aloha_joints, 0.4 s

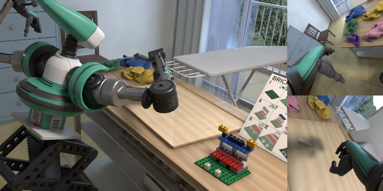R joints 136 76 -101 130 87 -67 32, 487 -197 111, 0 -1 -100, 91 42 -1, 15, tips 17 25 107, 17 68 108, 7 44 74, -10 40 66, -22 39 59. L joints 115 132 -32 123 111 -110 21, 196 471 289, -2 1 -100, -90 -43 2, 96, tips 15 12 123, 21 -106 124, 4 -106 125, -13 -107 122, -28 -104 102. Torso joints 112. Base. Camera -658 -1230 719, 66 65 -39, 72 -70 5
[2.005, 2.303, -0.557, 2.141, 1.935, -1.925, 0.372, 1.00, 0.015, 0.012, 0.123, 0.021, -0.106, 0.124, 0.004, -0.106, 0.125, -0.013, -0.107, 0.122, -0.028, -0.104, 0.102, 2.373, 1.332, -1.757, 2.266, 1.513, -1.165, 0.556, 0.16, 0.017, 0.025, 0.107, 0.017, 0.068, 0.108, 0.007, 0.044, 0.074, -0.010, 0.040, 0.066, -0.022, 0.039, 0.059, 0.112, 0.000, 0.000, 0.000]

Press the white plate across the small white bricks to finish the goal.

[2.004, 2.302, -0.556, 2.139, 1.935, -1.926, 0.372, 1.00, 0.015, 0.012, 0.123, 0.021, -0.106, 0.124, 0.004, -0.106, 0.125, -0.013, -0.107, 0.122, -0.028, -0.104, 0.102, 2.310, 1.069, -1.802, 2.295, 1.364, -1.068, 0.812, 0.16, 0.017, 0.025, 0.107, 0.017, 0.068, 0.108, 0.007, 0.043, 0.073, -0.010, 0.040, 0.066, -0.021, 0.039, 0.060, 0.112, 0.000, 0.000, 0.000]
